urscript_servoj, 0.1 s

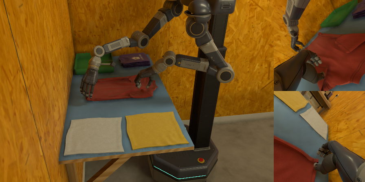R joints -25 61 -8 23 36 -52 -66, 632 151 846, 23 0 -97, 20 98 5, 30, tips 15 24 125, 21 70 125, 4 69 125, -13 70 122, -27 72 109. L joints -17 -31 1 130 5 -54 -6, 326 116 852, 13 -5 -99, -92 35 -14, 30, tips 15 -25 124, 21 -69 125, 4 -69 125, -13 -70 122, -27 -72 109. Torso joints 600. Base. Camera 552 1389 1564, -13 -86 -50, -99 15 -1
servoj([-0.4318, 1.0644, -0.1411, 0.4067, 0.6276, -0.9023, -1.1482]) # right
rq_move(175) # right
set_thumb([0.015, 0.024, 0.125]) # right
set_index([0.021, 0.070, 0.125]) # right
set_middle([0.004, 0.069, 0.125]) # right
set_ring([-0.013, 0.070, 0.122]) # right
set_little([-0.027, 0.072, 0.109]) # right
servoj([-0.2919, -0.5442, 0.0234, 2.2730, 0.0929, -0.9416, -0.1124]) # left
rq_move(176) # left
set_thumb([0.015, -0.025, 0.124]) # left
set_index([0.021, -0.069, 0.125]) # left
set_middle([0.004, -0.069, 0.125]) # left
set_ring([-0.013, -0.070, 0.122]) # left
set_little([-0.027, -0.072, 0.109]) # left
set_torso([0.600])
set_base([0.000, 0.000, 0.0000])

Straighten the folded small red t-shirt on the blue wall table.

servoj([-0.4406, 1.0997, -0.1284, 0.3054, 0.6525, -0.8702, -1.2092]) # right
set_index([0.021, 0.069, 0.125]) # right
set_middle([0.004, 0.070, 0.125]) # right
servoj([-0.2875, -0.5218, 0.0265, 2.2308, 0.0884, -0.9493, -0.1108]) # left
set_thumb([0.015, -0.024, 0.124]) # left
